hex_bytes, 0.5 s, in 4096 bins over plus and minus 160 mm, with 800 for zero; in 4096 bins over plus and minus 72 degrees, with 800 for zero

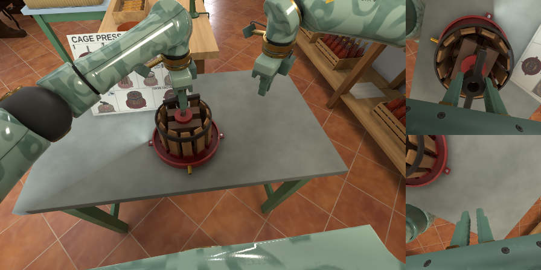R 174 351 408, 7 100 7, 61 -10 79, 13. L -62 382 396, 0 100 0, -28 0 96, 34. Base. Camera 592, 0 82 58, 100 0 0

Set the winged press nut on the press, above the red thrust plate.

800800800800800800E228137FB8E58147F47EFC8D800800800
